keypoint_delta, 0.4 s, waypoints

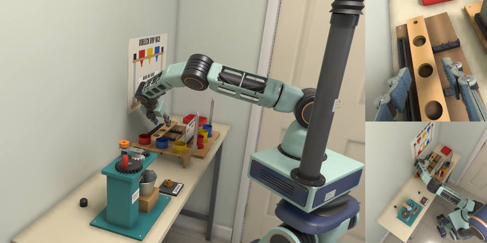R -61 544 1464, 24 69 68, 94 0 -33, 54. Camera 621, 2 34 94, 100 -7 0

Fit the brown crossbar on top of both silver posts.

R503538527499500499499500500
